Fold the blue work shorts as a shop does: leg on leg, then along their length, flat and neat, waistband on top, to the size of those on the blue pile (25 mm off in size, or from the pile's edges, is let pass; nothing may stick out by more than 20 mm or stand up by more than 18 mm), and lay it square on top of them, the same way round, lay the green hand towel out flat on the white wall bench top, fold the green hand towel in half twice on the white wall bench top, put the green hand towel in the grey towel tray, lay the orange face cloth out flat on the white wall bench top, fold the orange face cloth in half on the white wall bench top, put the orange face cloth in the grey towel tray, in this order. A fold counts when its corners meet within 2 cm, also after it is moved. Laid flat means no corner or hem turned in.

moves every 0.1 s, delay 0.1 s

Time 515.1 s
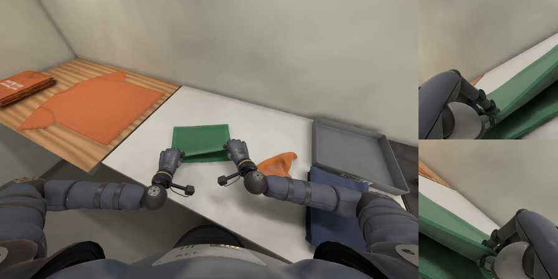C551 R519630340480579559486438578000t517542625i522554627m502548625r488547622l472549610e611602270 L469631330511578561498562421000t515454624i523446627m504457623r487453622l472451609e384591276 E500552

R501506496501504499500 L500506496500497501500
R501505496 L500505496500497501500
R501503498500502500500 L500503497
hold
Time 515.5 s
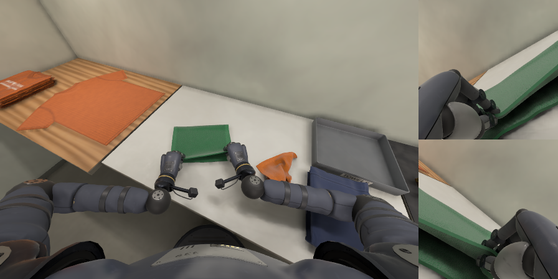C551 R520633338484578560489438578000t517542625i522554627m502548625r488547622l472549610e609604269 L469633329508579561500562421000t515454624i523446627m504457623r487453622l472451609e386594276 E500552

hold
hold
R500499501t502534482i496476489m503492495l500501500 L499500499495500500500t505470483i496523489m501504497
R500498502t500522490i497484493m502496497r500503500l500503500 L499500498490500499500t503482491i497515493m501500499r500498500l500497500e497492505
R500497503t498499498i498501498m501509500r500511500l499511501 L499499499487500499500t501505499i498499498m500487502r500490500l500488500
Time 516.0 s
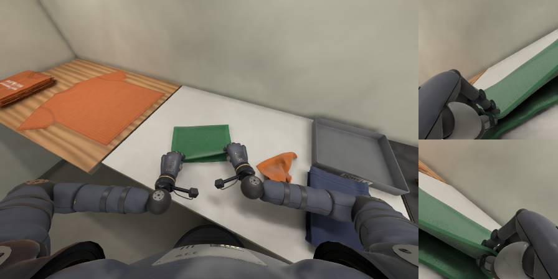C551 R520633338484578560489438578000t517542625i523554627m504549625r488547622l472549610e609605269 L469634328508581557500558418000t515454623i523446627m504457623r487453622l472451609e385593277 E500552

R500497504t498497500i499499499m500505500r500507500l500506500 L499499499487500500500t501506501i498501498m500491502r500493500l499495500
Rt497487500i500509499m501514500r500511500l500512500 L499499498488500500500t501516501i498493498m499483503r500486501l500488500
Rt497491501i500502499m501508501r500504500l501504499 L500499497490500499500t500513502i498498498m500491502r500496500l501496500
R500499498499500500500t498485499i499512498m500512500r500508499l499510500 L501498496492500499500t500518500i499490498m501485501r500492499l501491500
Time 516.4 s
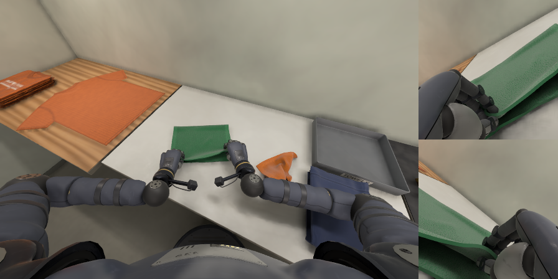C551 R520632340484578560489438578008t516536624i521559626m504558625r487558622l472560610e609604270 L469634327509590542501542409006t515463624i521441625m503444625r487441622l472441609e384589278 E500552

R499498496498500500500t500496500i500502499m500502500r500504500l501504500 L501498495494500500500t500508500i499492499m501488500r500494499l501493500
R500498493497500500500t500491500i500510500m500509500r500512500l500509500 L500498494497500500500t500503500i500493500m501488500l500494500
R500498491496499500500t501497500i500504500m500504500r500507500 L500499492t500498500i500497500
R500499489494500499500t500492500i500509500m500509500r500510500l500510500 L500499491
